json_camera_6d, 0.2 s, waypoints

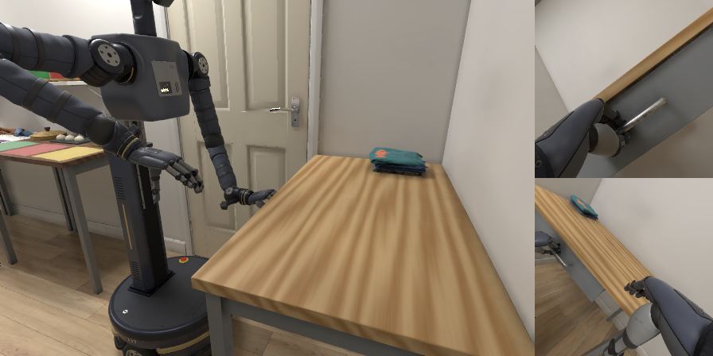R -226 35 747, 28 91 30, 96 -25 -12, 96, tips 15 -12 123, 21 106 124, 4 106 125, -13 107 122, -28 104 102. L 46 130 1085, 72 66 -19, -49 69 54, 0, tips 14 -45 122, 20 -53 125, 4 -49 123, -12 -50 121, -27 -56 109. Base. Camera 1172, -2 -95 -32
{"right": {"position": [-0.226, 0.035, 0.747], "rotation": [0.037, -0.324, 0.945, 0.960, -0.251, -0.124], "gripper": 0.096, "thumb": [0.015, -0.012, 0.123], "index": [0.021, 0.106, 0.124], "middle": [0.004, 0.106, 0.125], "ring": [-0.013, 0.107, 0.122], "little": [-0.028, 0.104, 0.102]}, "left": {"position": [0.046, 0.130, 1.085], "rotation": [-0.486, 0.299, -0.821, -0.490, 0.685, 0.539], "gripper": 0.000, "thumb": [0.014, -0.045, 0.122], "index": [0.020, -0.053, 0.125], "middle": [0.004, -0.049, 0.123], "ring": [-0.012, -0.050, 0.121], "little": [-0.027, -0.056, 0.109]}, "base": [0.000, 0.000, 0.000]}

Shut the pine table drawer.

{"right": {"position": [-0.226, 0.034, 0.747], "rotation": [0.037, -0.324, 0.945, 0.960, -0.251, -0.124], "gripper": 0.096, "thumb": [0.015, -0.012, 0.123], "index": [0.021, 0.106, 0.124], "middle": [0.004, 0.106, 0.125], "ring": [-0.013, 0.107, 0.122], "little": [-0.028, 0.105, 0.102]}, "left": {"position": [0.047, 0.126, 1.085], "rotation": [-0.485, 0.298, -0.822, -0.494, 0.683, 0.539], "gripper": 0.011, "thumb": [0.015, -0.031, 0.125], "index": [0.021, -0.059, 0.125], "middle": [0.004, -0.060, 0.125], "ring": [-0.012, -0.059, 0.122], "little": [-0.027, -0.062, 0.109]}, "base": [0.000, 0.000, 0.000]}
